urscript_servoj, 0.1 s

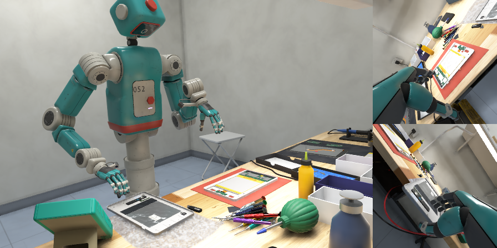R joints -36 28 -1 107 12 0 13, 240 -202 25, 47 10 -88, 87 13 48, 34, tips 10 9 82, 14 52 83, 3 52 83, -8 52 80, -18 53 72. L joints 2 13 -13 143 1 -102 19, 275 119 152, 0 0 -100, -100 0 0, 63, tips 10 8 81, 14 -69 82, 3 -70 83, -8 -70 80, -19 -69 68. Torso joints 376. Camera 953 -549 343, -75 63 -17, 65 76 -7
servoj([-0.6269, 0.4934, -0.0111, 1.8755, 0.2012, 0.0060, 0.2228]) # right
rq_move(120) # right
set_thumb([0.010, 0.009, 0.082]) # right
set_index([0.014, 0.052, 0.083]) # right
set_middle([0.003, 0.052, 0.083]) # right
set_ring([-0.008, 0.052, 0.080]) # right
set_little([-0.018, 0.053, 0.072]) # right
servoj([0.0297, 0.2274, -0.2341, 2.5022, 0.0224, -1.7815, 0.3287]) # left
rq_move(0) # left
set_thumb([0.010, 0.008, 0.081]) # left
set_index([0.014, -0.069, 0.082]) # left
set_middle([0.003, -0.070, 0.083]) # left
set_ring([-0.008, -0.070, 0.080]) # left
set_little([-0.019, -0.069, 0.068]) # left
set_torso([0.376])

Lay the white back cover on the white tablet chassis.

servoj([-0.5334, 0.5120, -0.1134, 1.5405, 0.1789, 0.5531, 0.2301]) # right
rq_move(167) # right
set_thumb([0.010, 0.015, 0.081]) # right
set_index([0.014, 0.049, 0.083]) # right
set_middle([0.003, 0.050, 0.082]) # right
set_ring([-0.008, 0.051, 0.080]) # right
servoj([0.0305, 0.2272, -0.2342, 2.5013, 0.0224, -1.7815, 0.3286]) # left
